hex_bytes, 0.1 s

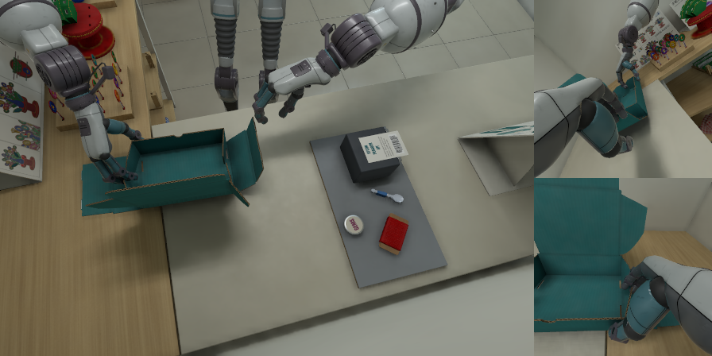R -318 757 385, 44 90 2, -11 8 -99, 80, tips 22 9 153, 30 109 155, 5 110 154. L 43 677 480, -25 95 -20, 89 31 32, 39, tips 21 -28 153, 30 -88 154, 6 -88 154. Base. Camera 1633, 4 92 40, 100 -4 0

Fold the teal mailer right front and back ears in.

7E381175381D8367E9587800800800800800800800800800800800800800800800AA9800800800800800800800800800800800800
